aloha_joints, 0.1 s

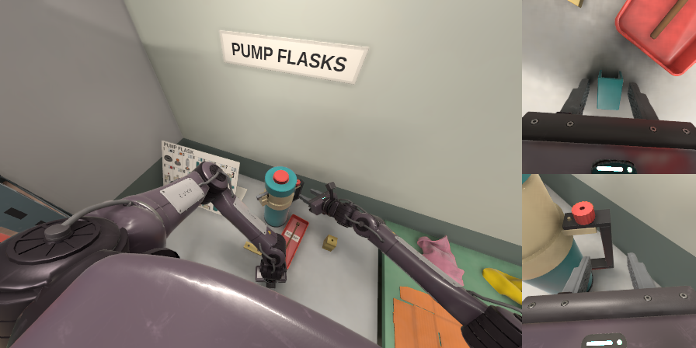R joints 42 31 -73 78 -15 -5 -130, 592 12 192, 51 66 -54, 79 -61 0, 50. L joints 58 13 -127 90 -45 -31 7, 252 48 17, 0 0 -100, 38 -92 0, 54. Torso joints 879. Camera 126 30 845, 58 26 -77, 40 -92 0
[1.016, 0.223, -2.217, 1.568, -0.784, -0.540, 0.126, 0.49, 0.724, 0.545, -1.277, 1.358, -0.254, -0.093, -2.276, 0.46, 0.879]

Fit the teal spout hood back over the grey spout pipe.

[1.016, 0.222, -2.217, 1.568, -0.785, -0.540, 0.126, 0.42, 0.724, 0.545, -1.278, 1.358, -0.254, -0.092, -2.276, 0.46, 0.879]
